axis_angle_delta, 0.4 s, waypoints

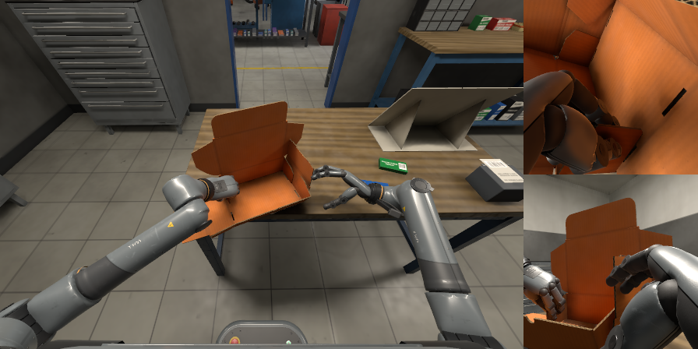R 496 -187 894, -7 89 -46, 67 38 64, 85, tips 17 -4 123, 28 96 125, 6 100 125, -17 98 121. L 522 120 836, 46 18 -87, -42 91 -4, 0, tips 14 -41 123, 24 -54 126, 6 -53 122, -14 -42 56. Base. Head 0 49. Camera 124 -1 1391, 66 0 -75, 0 -100 0

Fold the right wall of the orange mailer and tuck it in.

right position: -0.6 1.6 -0.3; rotation: 0.52 0.54 -0.66 15.8; gripper: 8.7; thumb: 0.0 0.0 0.0; index: 0.1 0.5 -0.2; middle: 0.0 -0.4 0.0; ring: 0.0 0.0 0.0
left position: -0.1 0.3 -1.7; rotation: 0.29 0.95 0.11 1.9; thumb: 0.9 -3.8 -2.2; index: -0.2 2.4 -1.2; middle: 0.0 1.7 -0.9; ring: 0.0 0.0 0.0
base: 0.0 0.0 0.1
head: 0.6 0.0
